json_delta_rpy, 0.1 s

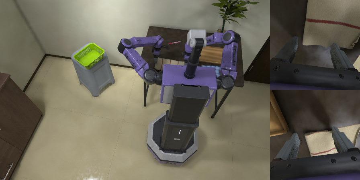R 448 -38 780, 0 0 -100, -99 11 0, 80. L 479 218 782, 0 0 -100, -99 11 0, 80. Base. Camera -776 202 2186, 54 10 -84, 12 -99 -4

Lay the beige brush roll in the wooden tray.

{"right": {"position": {"x": 0.3, "y": -0.3, "z": -1.9}}, "left": {"position": {"x": -0.3, "y": -0.6, "z": -2.3}}}
